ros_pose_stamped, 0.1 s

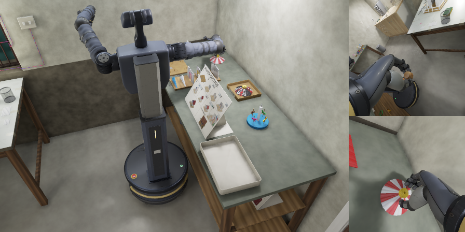R 547 -697 58, 0 0 -100, 70 -71 0, 46, tips 15 16 124, 21 76 125, 4 77 125, -13 78 122, -28 77 109. L 593 350 321, -1 0 -100, 76 -65 -1, 17, tips 14 -32 124, 24 -64 125, 7 -63 126, -10 -43 56, -22 -41 51. Base. Camera -1408 148 1273, 72 -16 -68, -25 -97 -3
right_pose: {position: {x: 0.5471, y: -0.6965, z: 0.0575}, orientation: {x: -0.924, y: -0.381, z: -0.002, w: 0.001}}
right_gripper: {position: 0.0462}
right_thumb: {thumb_x: 0.0149, thumb_y: 0.0156, thumb_z: 0.1242}
right_index: {index_x: 0.0206, index_y: 0.0763, index_z: 0.1253}
right_middle: {middle_x: 0.0042, middle_y: 0.0773, middle_z: 0.1253}
right_ring: {ring_x: -0.0126, ring_y: 0.0777, ring_z: 0.1217}
right_little: {little_x: -0.0276, little_y: 0.0766, little_z: 0.1089}
left_pose: {position: {x: 0.5929, y: 0.3504, z: 0.3205}, orientation: {x: -0.907, y: -0.421, z: 0.001, w: 0.003}}
left_gripper: {position: 0.0170}
left_thumb: {thumb_x: 0.0144, thumb_y: -0.0316, thumb_z: 0.1237}
left_index: {index_x: 0.0241, index_y: -0.0639, index_z: 0.1250}
left_middle: {middle_x: 0.0066, middle_y: -0.0632, middle_z: 0.1258}
left_ring: {ring_x: -0.0098, ring_y: -0.0428, ring_z: 0.0556}
left_little: {little_x: -0.0217, little_y: -0.0414, little_z: 0.0511}
base: {forward: 0.0000, left: 0.0000, turn_left: 0.000}

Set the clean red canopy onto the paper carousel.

right_pose: {position: {x: 0.5472, y: -0.6967, z: 0.0503}, orientation: {x: -0.924, y: -0.381, z: -0.002, w: 0.000}}
right_gripper: {position: 0.0382}
right_thumb: {thumb_x: 0.0149, thumb_y: 0.0196, thumb_z: 0.1243}
right_index: {index_x: 0.0206, index_y: 0.0713, index_z: 0.1253}
right_middle: {middle_x: 0.0041, middle_y: 0.0723, middle_z: 0.1253}
right_ring: {ring_x: -0.0126, ring_y: 0.0727, ring_z: 0.1217}
right_little: {little_x: -0.0276, little_y: 0.0706, little_z: 0.1089}
left_pose: {position: {x: 0.5927, y: 0.3504, z: 0.3207}, orientation: {x: -0.907, y: -0.421, z: 0.001, w: 0.003}}
left_gripper: {position: 0.0023}
left_thumb: {thumb_x: 0.0155, thumb_y: -0.0476, thumb_z: 0.1182}
left_index: {index_x: 0.0220, index_y: -0.0552, index_z: 0.1224}
left_middle: {middle_x: 0.0064, middle_y: -0.0560, middle_z: 0.1233}
left_ring: {ring_x: -0.0100, ring_y: -0.0427, ring_z: 0.0556}
left_little: {little_x: -0.0213, little_y: -0.0414, little_z: 0.0512}
